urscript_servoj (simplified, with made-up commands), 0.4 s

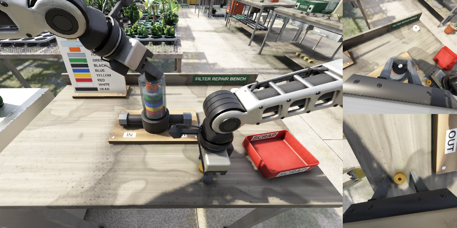R joints 100 33 -110 128 87 -73 3, 308 -92 13, 0 0 -100, 100 2 0, 57. L joints 118 44 -103 117 87 -49 35, 472 49 216, 50 -49 -71, -70 -71 0, 35. Torso joints 364. Base. Head 0 43. Camera 122 0 392, 73 0 -69, 0 -100 0
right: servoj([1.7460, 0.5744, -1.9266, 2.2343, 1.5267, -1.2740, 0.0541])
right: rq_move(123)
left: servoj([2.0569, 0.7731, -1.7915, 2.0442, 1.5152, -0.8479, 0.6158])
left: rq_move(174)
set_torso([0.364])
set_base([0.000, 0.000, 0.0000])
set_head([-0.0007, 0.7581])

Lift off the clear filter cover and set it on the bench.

right: servoj([1.7550, 0.5768, -1.9186, 2.2373, 1.5403, -1.2803, 0.0692])
left: servoj([2.1574, 0.7491, -1.7098, 1.9467, 1.7091, -0.9564, 0.5115])
left: rq_move(196)
set_base([0.000, 0.000, -0.0001])
